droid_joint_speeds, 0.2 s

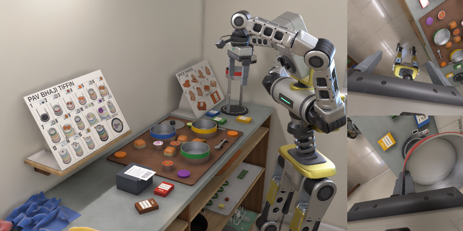R joints 54 141 -79 74 120 -86 -92, -19 -694 261, 0 0 -100, 46 -89 0, 3. L joints 158 13 -130 67 -25 106 -141, 389 109 508, 0 0 -100, 0 -100 0, 110. Torso joints 477. Base. Camera 957 1390 928, -23 -90 -38, -97 25 0

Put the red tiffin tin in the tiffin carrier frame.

[0.22, -0.09, -0.41, 0.20, -0.12, 0.39, 0.09, 1.00, 0.00, 0.00, 0.00, 0.00, 0.00, 0.00, 0.00, 0.00, 0.001, 0.000, 0.000, 0.00]
